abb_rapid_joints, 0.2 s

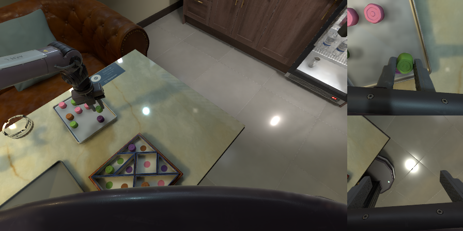R joints -15 146 11 83 -83 54 100, 457 -438 484, 0 0 -100, 0 -100 0, 110. L joints 86 42 -115 69 -64 7 -41, 553 329 68, 0 0 -100, 34 -94 0, 27. Torso joints 751. Base. Camera 125 -2 696, 51 -1 -86, -2 -100 0
T_ROB_R: MoveAbsJ [-14.7,146.1,10.5,83.4,-83.5,54.3,100.1], vmax, fine, tool0;
T_ROB_R: g_MoveTo 110.0;
T_ROB_L: MoveAbsJ [86.3,42.2,-114.6,68.7,-63.5,6.7,-41.1], vmax, fine, tool0;
T_ROB_L: g_MoveTo 27.4;
Set_torso [750.7];
Set_base [0.0,0.0,0.0];

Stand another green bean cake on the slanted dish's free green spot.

T_ROB_R: MoveAbsJ [-14.7,145.9,10.5,83.4,-83.4,54.2,100.3], vmax, fine, tool0;
T_ROB_L: MoveAbsJ [88.6,48.2,-115.2,84.1,-63.8,1.6,-33.3], vmax, fine, tool0;
T_ROB_L: g_MoveTo 27.1;
Set_base [-0.1,0.0,0.0];
